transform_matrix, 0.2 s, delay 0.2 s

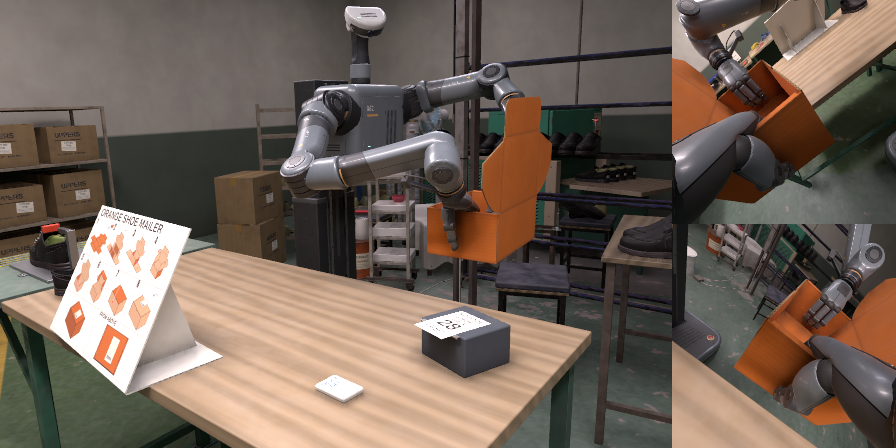R 527 -294 930, 0 1 -100, 0 100 1, 4, tips 17 37 123, 24 57 124, 6 58 124, -14 58 121. L 530 -49 936, -1 1 -100, 4 100 0, 4, tips 17 -37 123, 24 -57 124, 6 -58 124, -14 -57 120. Base. Camera 1062 -1400 1239, -61 76 -21, 78 62 -4
right matrix: -1.000 -0.001 -0.002 0.527 -0.001 1.000 0.007 -0.294 0.002 0.007 -1.000 0.930; gripper: 0.004; thumb: 0.017 0.037 0.123; index: 0.024 0.057 0.124; middle: 0.006 0.058 0.124; ring: -0.014 0.058 0.121
left matrix: -0.999 0.041 -0.010 0.530 0.041 0.999 0.005 -0.049 0.011 0.005 -1.000 0.936; gripper: 0.004; thumb: 0.017 -0.037 0.123; index: 0.024 -0.057 0.124; middle: 0.006 -0.058 0.124; ring: -0.014 -0.057 0.120
base: 0.000 0.000 0.000

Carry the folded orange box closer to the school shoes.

right matrix: -1.000 0.001 0.001 0.524 0.001 1.000 0.010 -0.296 -0.001 0.010 -1.000 0.931; gripper: 0.000; thumb: 0.020 0.061 0.112; index: 0.023 0.044 0.119; middle: 0.006 0.051 0.121; ring: -0.014 0.056 0.120
left matrix: -0.999 0.044 -0.006 0.527 0.044 0.999 -0.007 -0.051 0.006 -0.007 -1.000 0.939; gripper: 0.000; thumb: 0.020 -0.063 0.112; index: 0.023 -0.043 0.117; middle: 0.006 -0.052 0.121
base: -0.035 0.002 -0.133
